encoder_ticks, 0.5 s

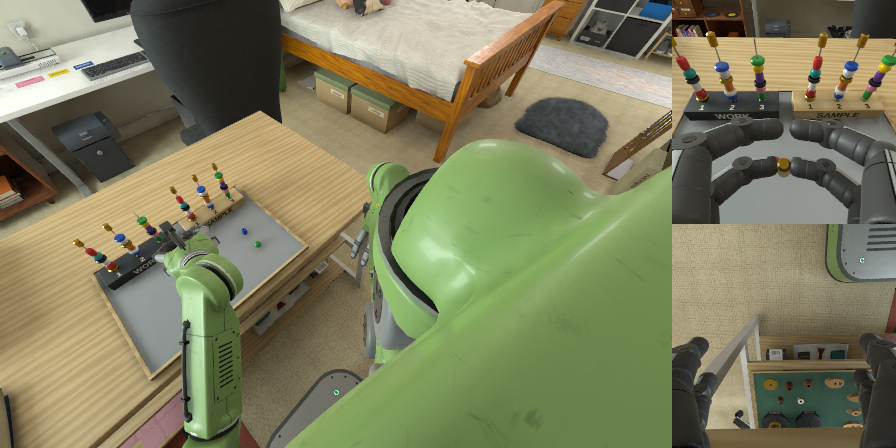R joints 51 -34 69 78 119 149 -21, 286 -450 -5, 0 0 -100, 1 100 0, 126, tips 18 -74 147, 18 74 147, -18 74 147, -18 -74 147. L joints -44 -15 51 87 119 88 -81, 557 -65 147, 86 -5 -51, -6 -100 0, 4, tips 18 12 129, 18 -8 129, -18 -11 131, -18 12 130. Torso joints 631. Base. Camera 81 -56 669, 40 -44 -81, -74 -68 0
2625,1656,2834,2941,3401,3744,1806,126,18,-74,147,18,74,147,-18,74,147,-18,-74,147,1550,1879,2623,3040,3398,3048,1124,4,18,12,129,18,-8,129,-18,-11,131,-18,12,130,631,0,0,2048

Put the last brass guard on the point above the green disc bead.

2626,1655,2834,2941,3401,3744,1805,126,18,-74,147,18,74,147,-18,74,147,-18,-74,147,1679,2060,2618,2894,3491,3022,1041,4,18,12,129,18,-8,129,-18,-6,129,-18,8,128,631,0,0,2048
